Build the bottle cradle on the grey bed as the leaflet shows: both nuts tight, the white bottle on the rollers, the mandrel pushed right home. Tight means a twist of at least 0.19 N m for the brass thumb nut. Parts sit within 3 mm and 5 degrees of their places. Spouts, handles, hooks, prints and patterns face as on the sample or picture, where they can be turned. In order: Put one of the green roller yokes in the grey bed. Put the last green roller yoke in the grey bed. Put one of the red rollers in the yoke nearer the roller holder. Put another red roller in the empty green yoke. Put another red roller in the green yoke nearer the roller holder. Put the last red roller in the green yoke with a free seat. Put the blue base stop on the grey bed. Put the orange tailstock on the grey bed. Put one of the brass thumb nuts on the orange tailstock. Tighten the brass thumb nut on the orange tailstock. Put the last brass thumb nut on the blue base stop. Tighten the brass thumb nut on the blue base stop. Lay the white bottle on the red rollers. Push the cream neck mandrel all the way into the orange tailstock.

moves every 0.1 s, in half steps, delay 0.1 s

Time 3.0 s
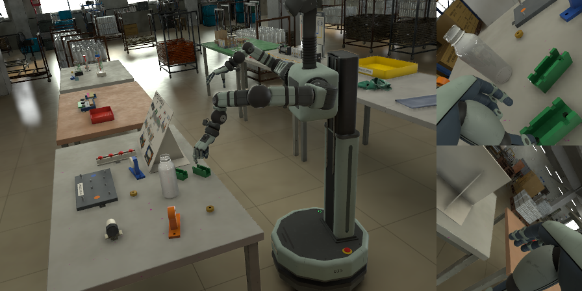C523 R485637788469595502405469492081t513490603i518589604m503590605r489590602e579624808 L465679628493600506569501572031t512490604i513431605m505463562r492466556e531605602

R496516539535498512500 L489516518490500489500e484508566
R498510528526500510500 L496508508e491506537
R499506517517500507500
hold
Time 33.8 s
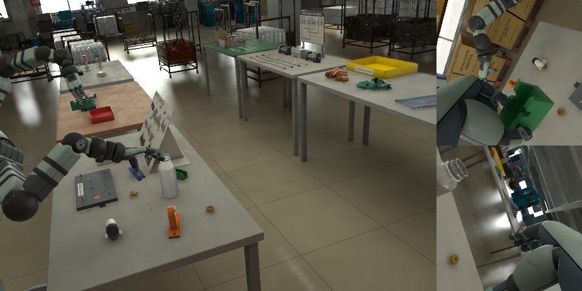C523 R428641540546589501566464566081t513490603i518589604m503590605r489590602e349629475 L352600621521597508464500593018t513481605i513440605m505462552r492464547e265562654

hold
hold
hold
hold
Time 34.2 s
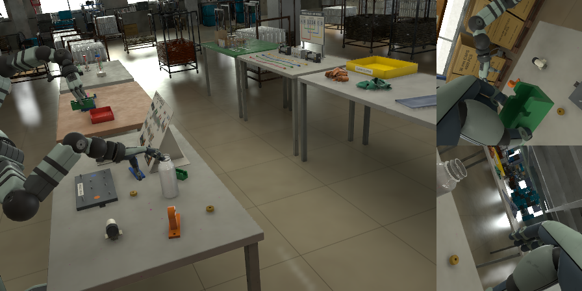C523 R428641540547589501566464566081t513490603i518589604m503590605r489590602e349629476 L352600620522597509464500593018t513481605i513440605m505462552r492464547e265562655

hold
hold
hold
L495512497
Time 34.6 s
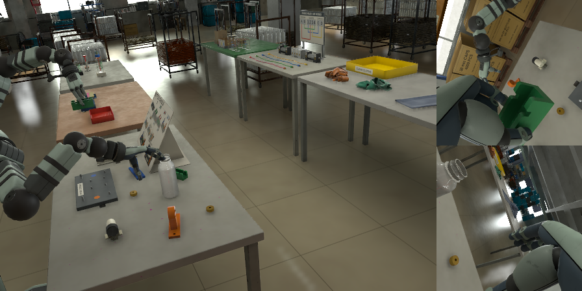C523 R428641541546589501566464566081t513490603i518589604m503590605r489590602e349628476 L352600621521597509464500593018t513481605i513440605m505462552r492464547e265562655

L495528497
L496552499
L495572497
L494590494
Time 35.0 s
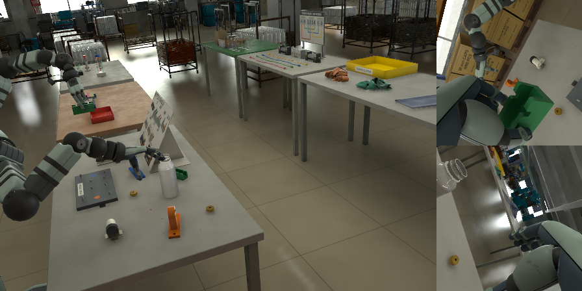C523 R428641540546589501566464566081t513490603i518589604m503590605r489590602e349628476 L352606620521597509464500593018t513481605i513440605m505462552r492464547e265564658

L491600492
L491606492e520540529
L493606492e526544527
L493604492
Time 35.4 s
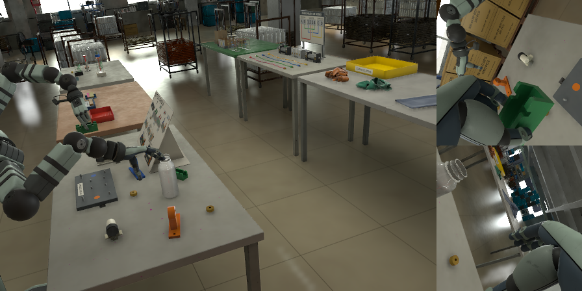C523 R428641540546589501566464566081t513490603i518589604m503590605r489590602e349629476 L351628619521597509464500593018t513481605i513440605m505462552r492464547e268571664

L493606492
L493604492500502500500
L494602494
L494596494t502484496
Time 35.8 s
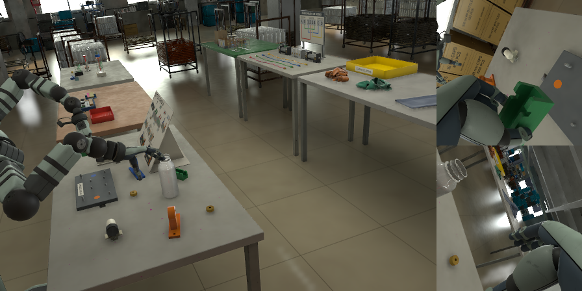C523 R428641540546589501566464566081t513490603i518589604m503590605r489590602e349629476 L350652617521597509464500593018t512481605i513440605m505462552r492464547e274580668

L494586494e528552510
L494576496
L494568496
L494556496
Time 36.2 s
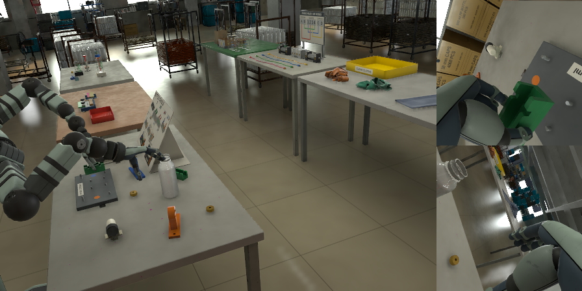C523 R428641540546589501567464566081t513490603i518589604m503590605r489590602e349629476 L349672616521597508465500594018t513481605i513440605m505462552r492464547e281591670

L495546497
L496532499
L496520499
L497508499
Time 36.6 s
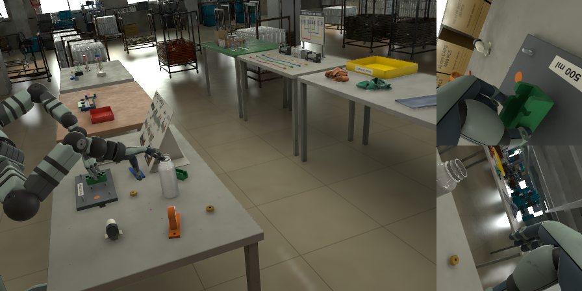C523 R428641540546589501566464566081t513490603i518589604m503590605r489590602e349629476 L349683615521597508465500594018t513481605i513440605m505462552r492464547e284597670

hold
hold
hold
L497498499
L499500498502502499500
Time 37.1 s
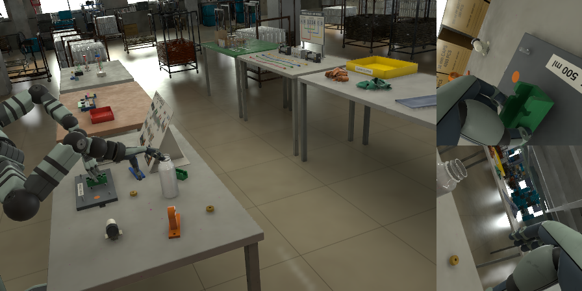C523 R428641540546589501566464566081t513490603i518589604m503590605r489590602e349629476 L349685615521597508465500594018t513481605i513440605m505462552r492464547e285598670

L501502497
L502504499
L500506500
L498508501
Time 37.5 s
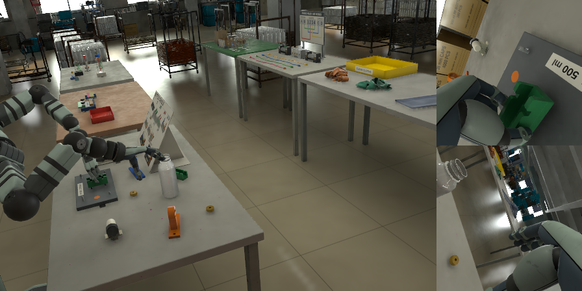C523 R428641540546589501566464566081t513490603i518589604m503590605r489590602e349629476 L349686615522597509466499594018t513481605i513440605m505462552r492464547e286598669

L496508501
L496508499
L497508499
L498506501
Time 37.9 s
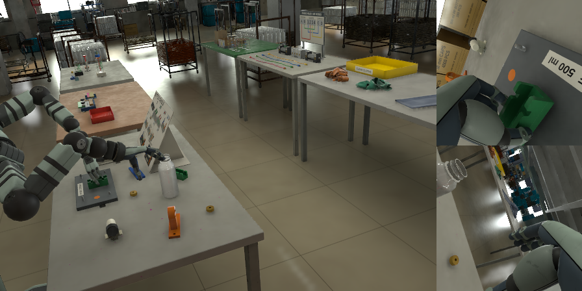C523 R428641540546589501566464566081t513490603i518589604m503590605r489590602e349629476 L349688615522597509466499594018t513481605i513440605m505462552r492464547e286600669

L498504501
L497504499
hold
L496500501
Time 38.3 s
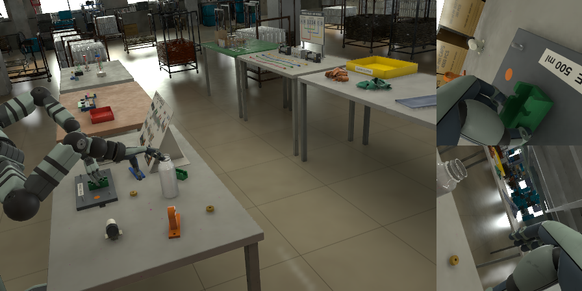C523 R428641540546589501566464566081t513490603i518589604m503590605r489590602e349629476 L349689615522597509466499594018t513481605i513440605m505462552r492464547e287601669

hold
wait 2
Ri499500500m500494500r500499500
Ri498500500m500472495r500483501
Ri496500500m501453477r501456489
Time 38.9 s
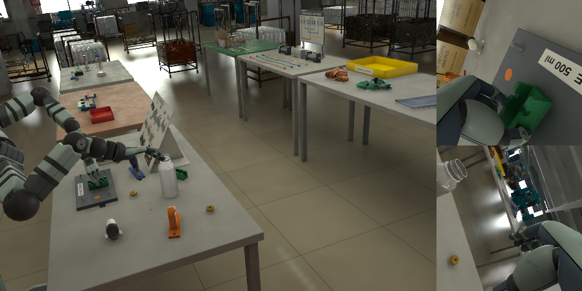C523 R428641540546589501567464566081t513490603i518589604m503588605r489590602e349629476 L349689615522597509466499594018t513481605i513440605m505462552r492464547e287601669

Ri496500500m502456463r502447464
Rm502475466r502463455
Rr501487465
Rm500498493
